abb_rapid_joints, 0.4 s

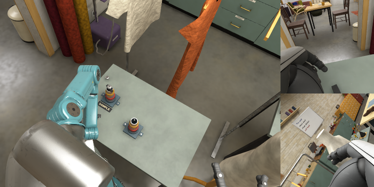R joints 97 44 -40 128 -124 81 -32, 427 -103 744, 46 89 0, 88 -46 -15, 96, tips 15 -12 123, 21 106 124, 4 106 125. L joints 46 59 -130 128 36 -99 -104, 62 416 59, 28 42 -87, 83 -56 -1, 55, tips 15 1 125, 15 -94 125, 6 -44 74. Torso joints 471. Base. Camera 149 -106 1247, 20 45 -87, 96 -27 8
T_ROB_R: MoveAbsJ [96.7,44.3,-39.5,127.5,-123.5,80.5,-31.8], vmax, fine, tool0;
T_ROB_R: g_MoveTo 96.0;
T_ROB_R: Set_thumb [15.0,-12.0,123.1];
T_ROB_R: Set_index [21.2,105.6,124.3];
T_ROB_R: Set_middle [4.0,106.3,125.3];
T_ROB_L: MoveAbsJ [45.8,58.8,-129.7,127.7,35.7,-99.2,-104.3], vmax, fine, tool0;
T_ROB_L: g_MoveTo 54.5;
T_ROB_L: Set_thumb [15.5,0.8,124.7];
T_ROB_L: Set_index [15.4,-93.7,125.4];
T_ROB_L: Set_middle [6.4,-43.8,73.9];
Set_torso [470.7];
Set_base [0.0,0.0,0.0];

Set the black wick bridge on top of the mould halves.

T_ROB_L: MoveAbsJ [45.4,58.1,-129.6,125.9,35.6,-98.1,-104.7], vmax, fine, tool0;
T_ROB_L: g_MoveTo 51.0;
T_ROB_L: Set_thumb [15.5,-3.3,124.7];
T_ROB_L: Set_index [15.4,-88.7,125.4];
T_ROB_L: Set_middle [6.4,-43.8,74.0];
